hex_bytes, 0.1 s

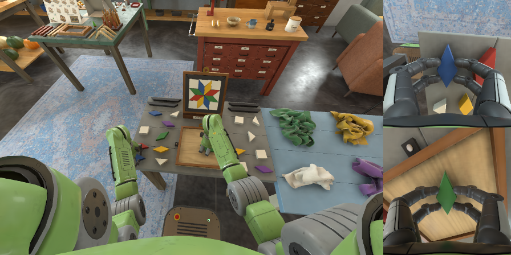R 93 773 371, 0 100 0, -48 0 -87, 24, tips 19 -21 131, 18 18 131, -18 18 131, -18 -20 131. L -313 787 317, 0 100 0, 4 0 100, 23, tips 18 20 130, 18 -19 131, -18 -20 131, -18 20 130. Base. Camera 797, 0 83 56, 100 0 0

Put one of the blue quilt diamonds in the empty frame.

800800800800800800EE78017E580B80082D81380082B8198007CD819800800800800800800F0A800800800800800800800800800800800800800800800
